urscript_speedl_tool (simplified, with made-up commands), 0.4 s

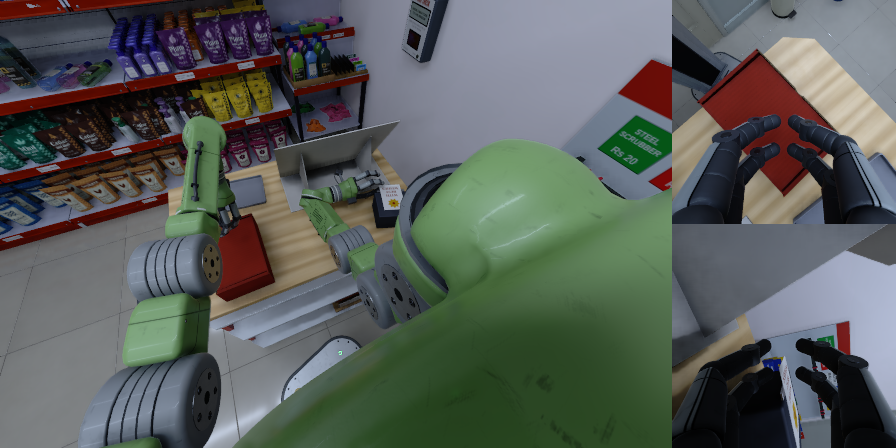R 152 641 598, 93 3 36, 10 -98 -18, 26, tips 18 -21 147, 18 21 146, -18 21 146, -18 -21 147. L -324 564 351, -13 93 -35, -93 0 36, 7, tips 19 11 147, 18 -11 147, -18 -12 146, -18 12 146. Base. Head -41 57. Camera 1584, 0 84 54, 100 0 0

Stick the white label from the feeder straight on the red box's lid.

right: speedl(in_tool([-0.012, 0.003, 0.048, 0.00, 0.00, 0.00]), a=5)
right: rq_move(202)
right: set_thumb([0.000, 0.000, 0.000])
right: set_index([0.000, 0.000, 0.000])
right: set_middle([0.000, 0.000, 0.000])
right: set_ring([0.000, 0.000, 0.000])
left: speedl(in_tool([0.001, -0.001, 0.000, 0.00, 0.00, 0.00]), a=5)
left: rq_move(241)
left: set_thumb([0.000, 0.000, 0.000])
left: set_index([0.000, 0.000, 0.000])
left: set_middle([0.000, 0.000, 0.000])
left: set_ring([0.000, 0.000, 0.000])
set_base([0.000, 0.000, 0.000])
set_head([0.00, 0.00])
